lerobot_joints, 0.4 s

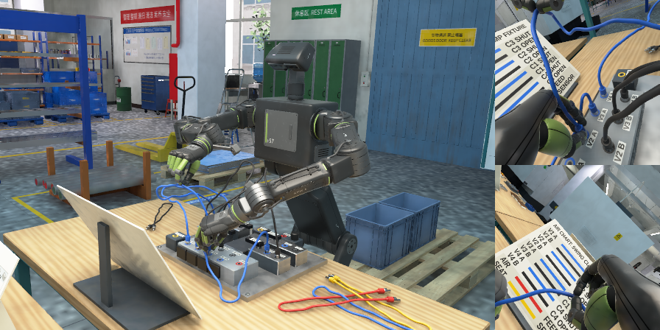R joints 81 6 -81 80 20 -62 60, 638 104 260, 51 6 -86, 78 37 50, 0, tips 17 35 107, 20 49 108, 7 45 63, -10 43 56, -22 42 51. L joints 80 45 -100 73 129 -35 -35, 582 184 89, -7 -30 -95, -74 65 -15, 4, tips 15 -40 123, 24 -59 125, 5 -59 125, -10 -43 56, -22 -42 51. Torso joints 454. Base. Camera 1359 1123 612, -68 -70 -23, -72 69 3
{"right_j1.pos": 81.5, "right_j2.pos": 6.3, "right_j3.pos": -81.0, "right_j4.pos": 80.3, "right_j5.pos": 20.2, "right_j6.pos": -61.6, "right_j7.pos": 59.7, "right_grip.pos": 0, "right_thumb_x.pos": 17.3, "right_thumb_y.pos": 34.5, "right_thumb_z.pos": 107.1, "right_index_x.pos": 19.7, "right_index_y.pos": 49.1, "right_index_z.pos": 107.9, "right_middle_x.pos": 6.5, "right_middle_y.pos": 44.7, "right_middle_z.pos": 63.0, "right_ring_x.pos": -10.0, "right_ring_y.pos": 43.2, "right_ring_z.pos": 55.9, "right_little_x.pos": -22.0, "right_little_y.pos": 41.6, "right_little_z.pos": 50.7, "left_j1.pos": 80.4, "left_j2.pos": 45.5, "left_j3.pos": -100.4, "left_j4.pos": 72.7, "left_j5.pos": 128.9, "left_j6.pos": -34.9, "left_j7.pos": -35.3, "left_grip.pos": 5, "left_thumb_x.pos": 15.4, "left_thumb_y.pos": -39.7, "left_thumb_z.pos": 123.0, "left_index_x.pos": 24.2, "left_index_y.pos": -59.3, "left_index_z.pos": 125.2, "left_middle_x.pos": 5.0, "left_middle_y.pos": -59.1, "left_middle_z.pos": 125.0, "left_ring_x.pos": -9.7, "left_ring_y.pos": -43.2, "left_ring_z.pos": 55.7, "left_little_x.pos": -21.7, "left_little_y.pos": -41.9, "left_little_z.pos": 51.1, "t1.pos": 454.5, "forward.pos": 0.0, "left.pos": 0.0, "turn_left.pos": 0.0}

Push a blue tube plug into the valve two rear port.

{"right_j1.pos": 81.3, "right_j2.pos": 6.2, "right_j3.pos": -81.1, "right_j4.pos": 79.9, "right_j5.pos": 20.1, "right_j6.pos": -61.3, "right_j7.pos": 59.7, "right_grip.pos": 0, "right_thumb_x.pos": 19.2, "right_thumb_y.pos": 51.4, "right_thumb_z.pos": 97.0, "right_index_x.pos": 22.5, "right_index_y.pos": 34.2, "right_index_z.pos": 96.0, "right_middle_x.pos": 6.5, "right_middle_y.pos": 44.4, "right_middle_z.pos": 63.2, "right_ring_x.pos": -10.2, "right_ring_y.pos": 43.4, "right_ring_z.pos": 55.8, "right_little_x.pos": -21.5, "right_little_y.pos": 41.2, "right_little_z.pos": 50.9, "left_j1.pos": 79.2, "left_j2.pos": 44.7, "left_j3.pos": -100.4, "left_j4.pos": 71.4, "left_j5.pos": 128.9, "left_j6.pos": -35.3, "left_j7.pos": -36.2, "left_grip.pos": 0, "left_thumb_x.pos": 18.3, "left_thumb_y.pos": -62.8, "left_thumb_z.pos": 112.5, "left_index_x.pos": 21.3, "left_index_y.pos": -46.1, "left_index_z.pos": 120.1, "left_middle_x.pos": 5.1, "left_middle_y.pos": -45.9, "left_middle_z.pos": 118.9, "left_ring_x.pos": -9.8, "left_ring_y.pos": -43.4, "left_ring_z.pos": 55.6, "left_little_x.pos": -21.2, "left_little_y.pos": -41.5, "left_little_z.pos": 51.3, "t1.pos": 454.2, "forward.pos": 0.1, "left.pos": 0.0, "turn_left.pos": 0.0}
